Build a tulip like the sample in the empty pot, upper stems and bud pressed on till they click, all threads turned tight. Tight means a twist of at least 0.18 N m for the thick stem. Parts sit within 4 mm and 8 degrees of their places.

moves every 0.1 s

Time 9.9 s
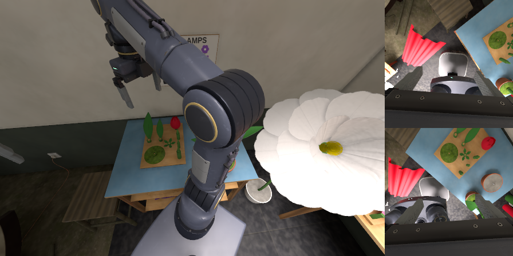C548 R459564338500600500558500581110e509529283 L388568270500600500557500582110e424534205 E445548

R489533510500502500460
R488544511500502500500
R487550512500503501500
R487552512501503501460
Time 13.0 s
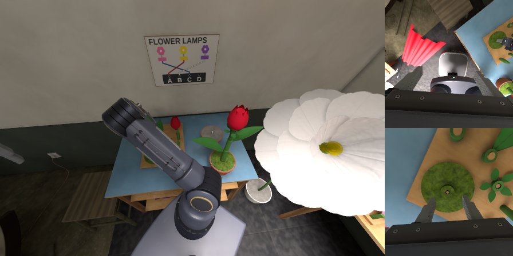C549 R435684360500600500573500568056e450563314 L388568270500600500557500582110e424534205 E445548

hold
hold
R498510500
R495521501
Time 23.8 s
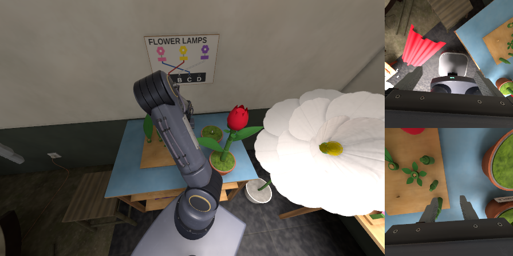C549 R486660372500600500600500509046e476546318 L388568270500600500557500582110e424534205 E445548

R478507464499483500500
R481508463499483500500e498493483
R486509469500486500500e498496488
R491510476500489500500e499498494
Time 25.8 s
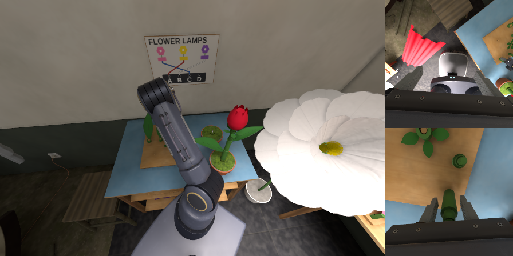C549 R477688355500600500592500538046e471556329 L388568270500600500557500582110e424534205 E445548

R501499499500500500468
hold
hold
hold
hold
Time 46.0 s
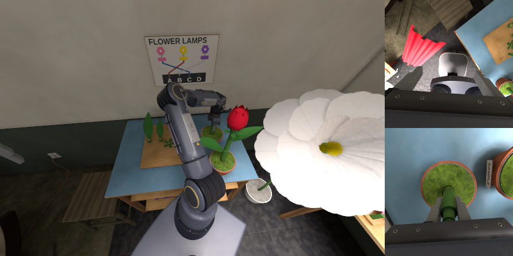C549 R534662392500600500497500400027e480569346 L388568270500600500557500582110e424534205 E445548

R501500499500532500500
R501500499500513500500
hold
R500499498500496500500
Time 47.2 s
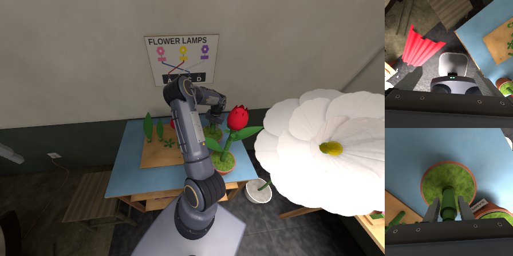C549 R534662391501600499590499456037e488562344 L388568270500600500557500582110e424534205 E445548

R500499499501447500500e516488495
R500499499501447500500
R500499498500447500500
R500499499500446500500e517491496
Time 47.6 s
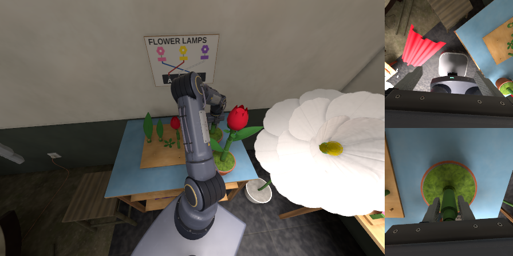C549 R534663391501600500595500530037e495557342 L388568270500600500557500582110e424534205 E445548

R501498499500447500500
R501498499500446500500
R500499499500446500500
R500499499501446500500e515495496
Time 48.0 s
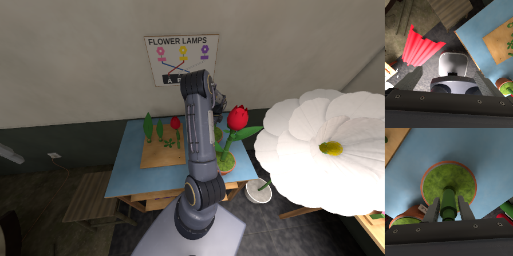C549 R534663392500600500547500588037e502554340 L388568270500600500557500582110e424534205 E445548

R500499499501446500500
R500499498500446500500
R500499499500446500500
R501499499500450500500
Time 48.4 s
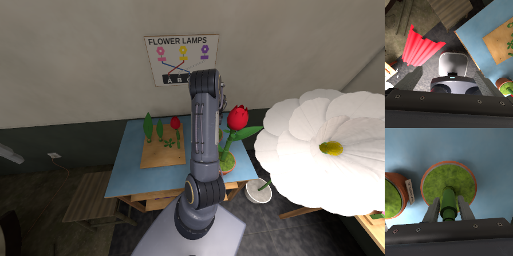C549 R534663392500600500472500596037e509552338 L388568270500600500557500582110e424534205 E445548

R500498499501468500500
hold
R499499498500498500500
R500499499500500500483
hold
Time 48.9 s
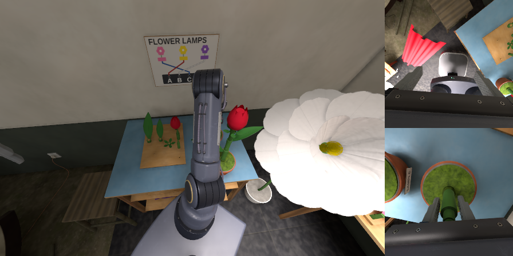C549 R534662392500600500454500589037e511551337 L388568270500600500557500582110e424534205 E445548

hold
hold
hold
hold
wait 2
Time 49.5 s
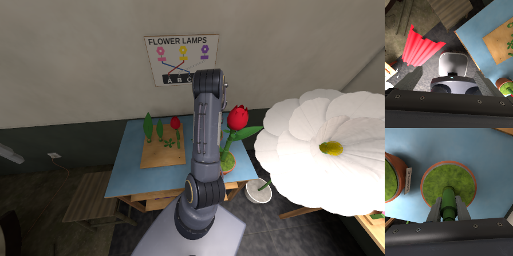C549 R534662392500600500455500589027e511551337 L388568270500600500557500582110e424534205 E445548

R500499499500521500504e491502503
R500499499500543500500
R500500499500553500500
R500500499500553500500
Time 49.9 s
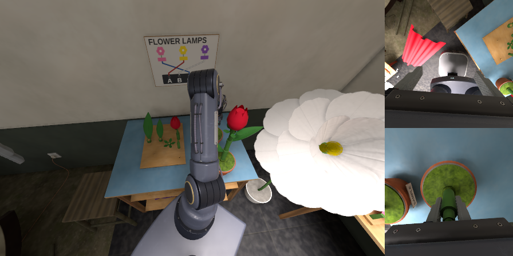C549 R534663392500600500501500600027e507552338 L388568270500600500557500582110e424534205 E445548

R500500499500554500500e482507505
R500500499500554500500
R500500499500553500500
R500500499500554500500e482509506
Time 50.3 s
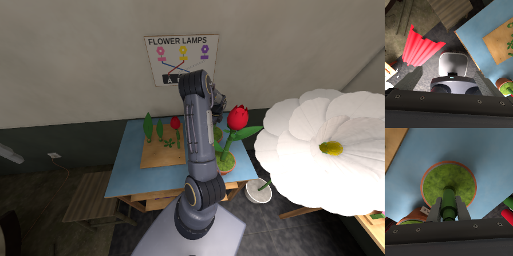C549 R534662392501600500570499571027e500554340 L388568270500600500557500582110e424534205 E445548

R500500499500554500500
R500500499500553500500e481511506
R500500499500552500500
R500500499500554500500
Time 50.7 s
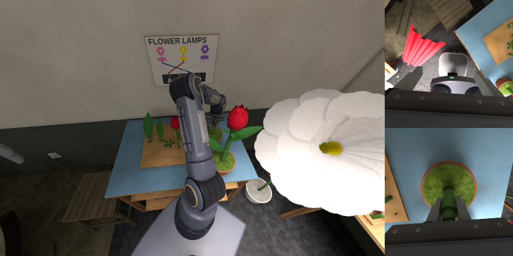C549 R534662392501600500600499503027e493558342 L388568270500600500557500582110e424534205 E445548

R501500499500554500500e482514507
R501500499500553500500
R501500499500553500500
R500500499500554500500e483516506
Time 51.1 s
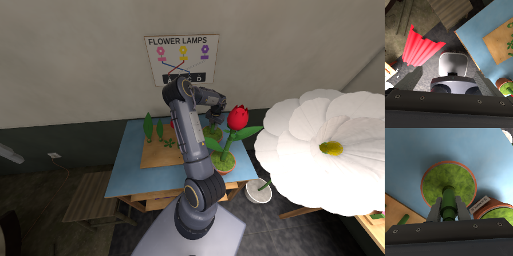C549 R534662392501600500574499432027e486563344 L388568270500600500557500582110e424534205 E445548

R501500499500553500500
R501500499500555500500
R501500499500554500500e487516506
R501500499500550500510
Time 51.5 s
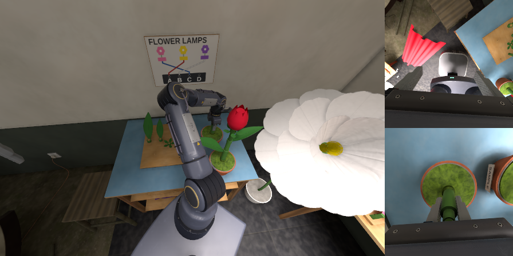C549 R534663392500600500505500400027e480570346 L388568270500600500557500582110e424534205 E445548

R501500499500531500500
R501500499500513500500
hold
R500499498500497500500
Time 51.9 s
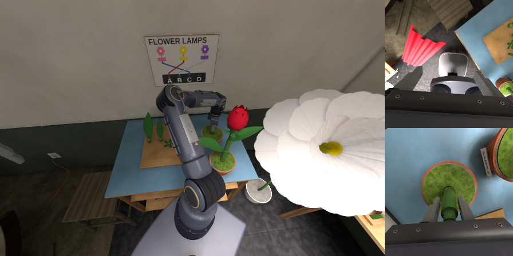C549 R534663392500600500477500403037e478572347 L388568270500600500557500582110e424534204 E445548

R500499498500479500500e503496498
R500499498500459500500
R500499499500448500500e512487496
R500498499500447500500
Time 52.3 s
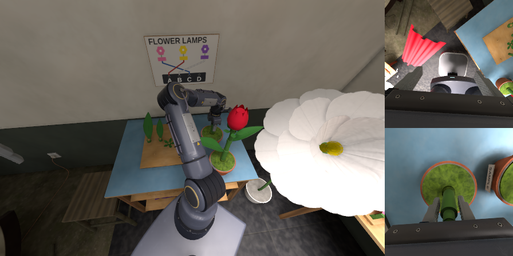C549 R534663391500600499524499403037e481568346 L388568270500600500557500582110e424534205 E445548

R501499499500446500500e513486496
R501499498500446500500
R501499498500446500500
R500498499500447500500e515488495
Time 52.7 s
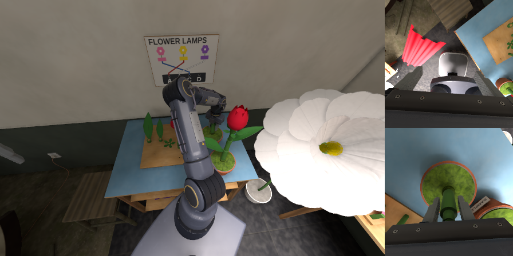C549 R534663391501600499586499448037e488562344 L388568270500600500557500582110e424534205 E445548

R500498499500447500500
R500499499500447500500
R501499499500446500500e517490495
R500499499501446500500
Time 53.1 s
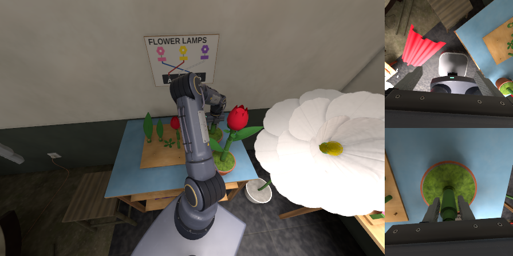C549 R534663392501600500598499522037e495557342 L388568270500600500557500582110e424534205 E445548

R500499499501447501500e515492496
R500499498500447500500
R500499499500447500500
R500499499500447500500
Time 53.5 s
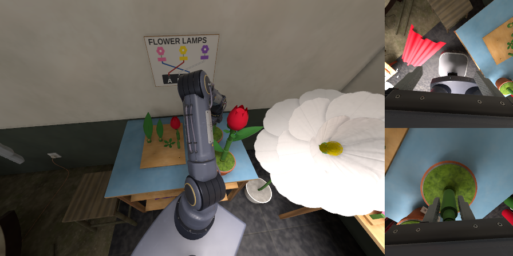C549 R534663392500600500555500583037e501554340 L388568270500600500557500582110e424534205 E445548

R501498499500446500500
R500498499501447500500
R500499499501447500500e513496496
R500499498500450500500
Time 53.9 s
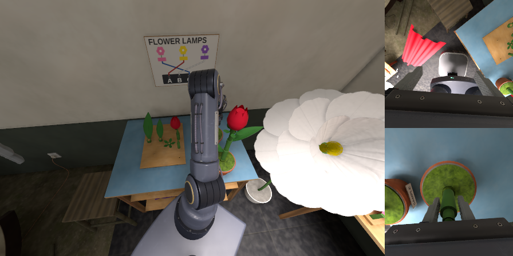C549 R534663392500600501483499598037e509552338 L388568270500600500557500582110e423534205 E445548

R500499499500467500500
hold
R500499498500498500500
R500499498500500500483
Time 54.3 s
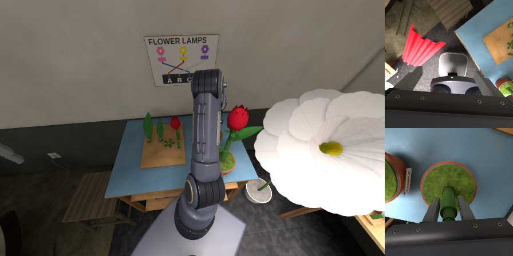C549 R534663392500600500454500589037e511552338 L388568270500600500557500582110e424534205 E445548

hold
hold
hold
hold
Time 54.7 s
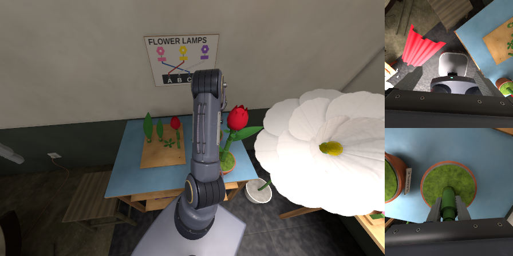C549 R534663392500600500455500589027e511552338 L388568270500600500557500582110e424534205 E445548

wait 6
R500499498
hold
hold
R500499498500521500500
R500499498500543500500
R500499498500554500500e483505504
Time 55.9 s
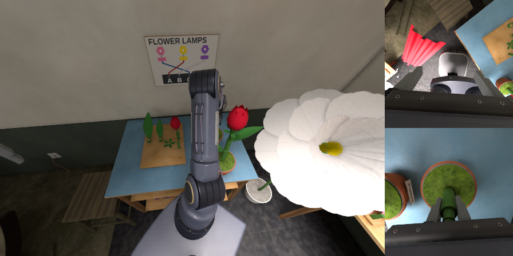C549 R534663391500600500492500600027e509552338 L388568270500600500557500582110e423534205 E445548

R500499498500553500500
R500500498500553500500
R500500498500553500500
R500500498500554500500e481508506
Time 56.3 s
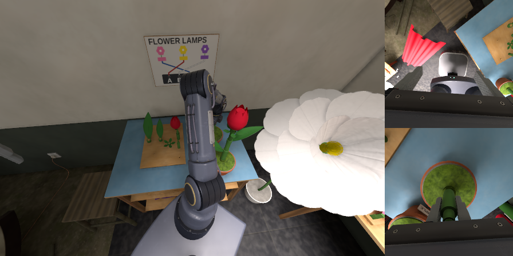C549 R534663391500600501563499578027e502554339 L388568270500600500557500582110e424534205 E445548

R500500498500554500500
R500500498500554500500
R500500498500554500500e480511506
R500500498500553500500
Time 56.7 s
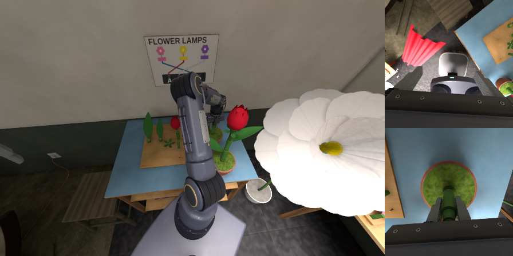C549 R534663391501600500599499512027e494557341 L388568270500600500557500582110e424534205 E445548

R500500498500554500500
R500500498499553500500e482514507
R500500498499554500500
R500500498499554500500e482516506
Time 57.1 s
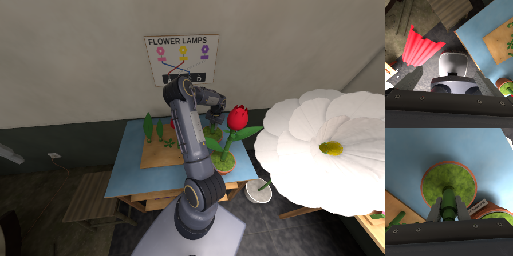C549 R534663391501600500580499440027e487562344 L388568270500600500557500582110e424534204 E445548

R500500498500553500500
R500500498499553500500e484517506
R500500498499554501500
R500500498500554501500e486517506
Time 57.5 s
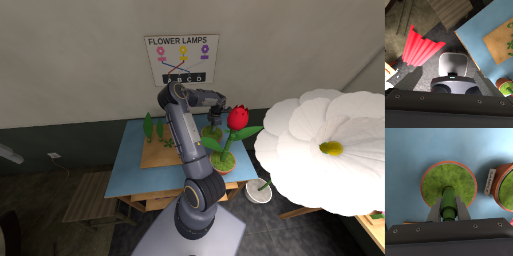C549 R534663391500600500516500401027e481568346 L388568270500600500557500582110e424534205 E445548

R500500498500550500510
R500500498500532500500
R500500498500513500500
hold
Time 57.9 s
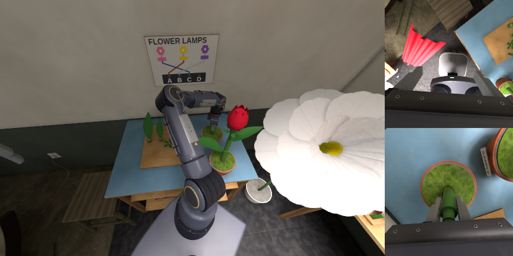C549 R534663391500600500477500403036e478572347 L388568270500600500557500582110e424534205 E445548

hold
hold
R501499499500496500500
R501498499500479500500
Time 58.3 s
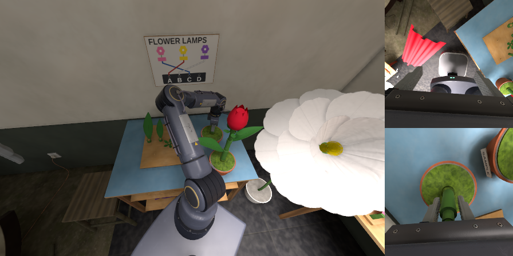C549 R534663391500600499482499402037e478572347 L388568270500600500557500582110e424534205 E445548

R501498499500459500500e509490498
R500499499500449500500
R500499499500447500500
R500499499500447500500e514486495
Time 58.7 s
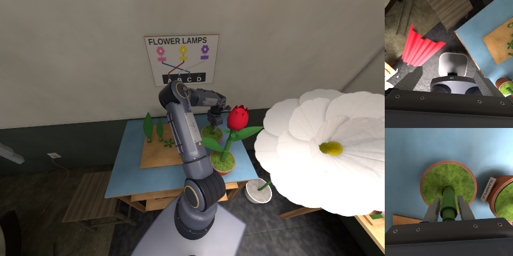C549 R534663391501600499551499414037e483567346 L388568270500600500557500582110e424534205 E445548

R501499499500447500500
R500499498500447500500e514488496
R500498499500446500500
R500499499500446500500
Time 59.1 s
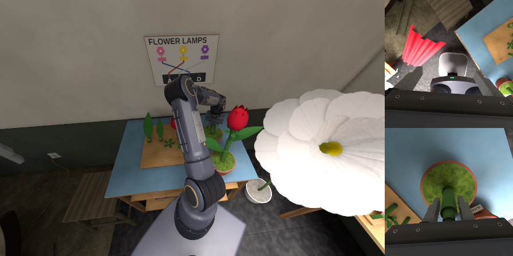C549 R534663391501600499597499474037e489561344 L388568270500600500557500582110e424534205 E445548

R501499499500446500500e517489495
R501499498500447500500
R500498499500446500500e516491495
R500498499500447501500
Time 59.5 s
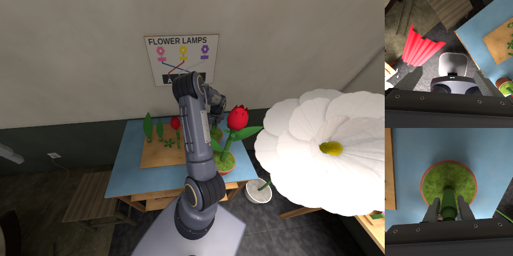C549 R534663391501600500588499548037e496557341 L388568270500600500557500582110e424534205 E445548

R500499499501446501500
R501499499501446500500e516493495
R500499499501447500500
R499499498500447500500
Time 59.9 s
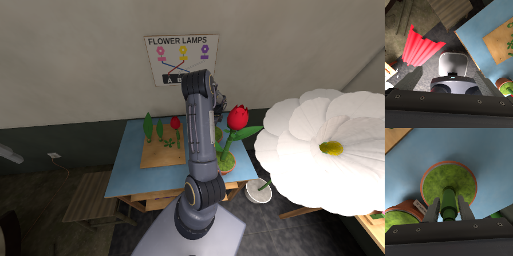C549 R534663391500600501530500595037e503553339 L388568270500600500557500582110e424534205 E445548

R500498498500446500500
R500499499500446500500
R501499499501449500500e512497498
R500499499501468500500
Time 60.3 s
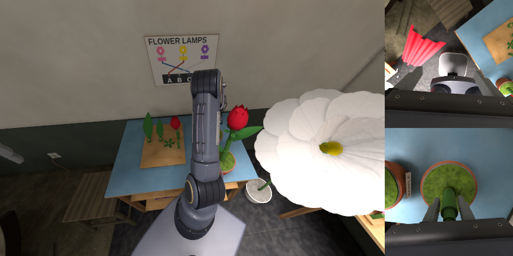C549 R534663391500600501458499591037e510552338 L388568270500600500557500582110e423534205 E445548

hold
hold
R501499499500500500483
hold
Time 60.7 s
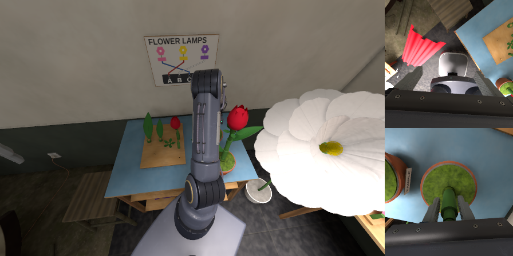C549 R534663391500600501454499589036e510552338 L388568270500600500557500582110e424534205 E445548

hold
hold
hold
hold
R500499498500522500500
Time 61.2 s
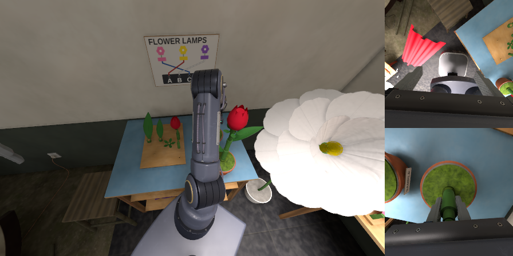C549 R534663392500600500456499590027e510552338 L388568270500600500557500582110e424534205 E445548

R500499498500543500504
R500499498500553500500
R500499498500553500500
R500499498500553500500e481507505
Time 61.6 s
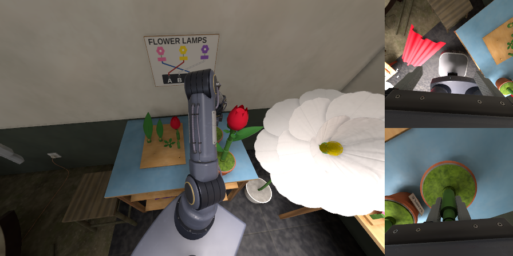C549 R534663391500600501529499596027e506553339 L388568270500600500557500582110e423534204 E445548

R500499498500554500500
R500499498500554500500
R500499498500554500500
R500499498500554500500e480510507
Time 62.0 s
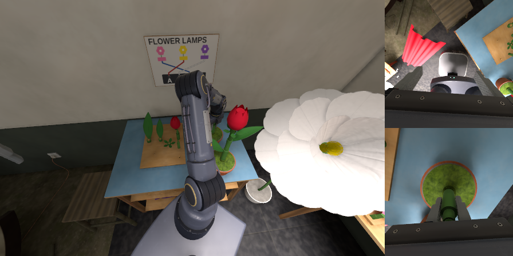C549 R534663391501600500588499548027e498555340 L388568270500600500557500582110e424534204 E445548

R500499498500553500500
R500499498500553500500
R500499498500553500500e482513506
R500499498499554500500
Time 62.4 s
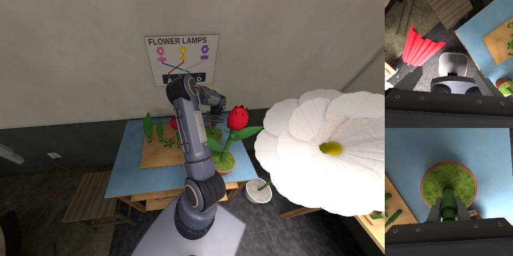C549 R534663391501600500597499474027e490560343 L388568270500600500557500582110e424534204 E445548

R500499498499554500500
R500499498499553500500e483516506
R501499498499554500500
R501499498499553500500
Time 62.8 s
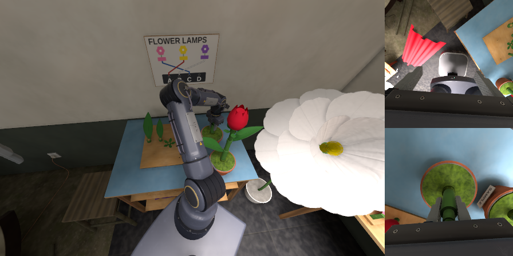C549 R534663391500600500552500415027e484565345 L388568270500600500557500582110e424534204 E445548

R501499498499554500500e486516506
R500499498499554500500
R500499498499549500510e488516505
R500499498500532500500
